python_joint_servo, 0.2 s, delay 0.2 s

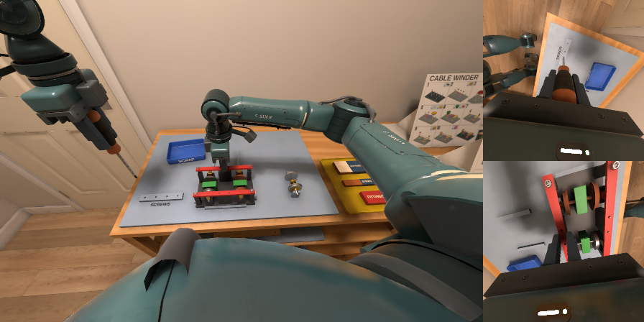R joints 78 27 -81 97 -100 95 -6, 454 -78 102, 0 0 -100, -97 25 0, 13. L joints 112 40 -94 97 109 -98 139, 455 169 277, 0 0 -100, 99 -16 0, 29. Torso joints 390. Base. Head -18 47. Camera 105 -25 498, 65 -21 -73, -31 -95 0
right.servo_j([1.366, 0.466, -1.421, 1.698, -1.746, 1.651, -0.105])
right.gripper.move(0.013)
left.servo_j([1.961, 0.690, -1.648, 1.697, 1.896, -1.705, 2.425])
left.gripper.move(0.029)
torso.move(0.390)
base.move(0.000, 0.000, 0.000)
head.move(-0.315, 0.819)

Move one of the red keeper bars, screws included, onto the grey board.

right.servo_j([1.395, 0.457, -1.407, 1.572, -1.729, 1.657, -0.221])
right.gripper.move(0.000)
left.servo_j([1.961, 0.689, -1.648, 1.696, 1.896, -1.705, 2.425])
left.gripper.move(0.000)
head.move(-0.314, 0.819)
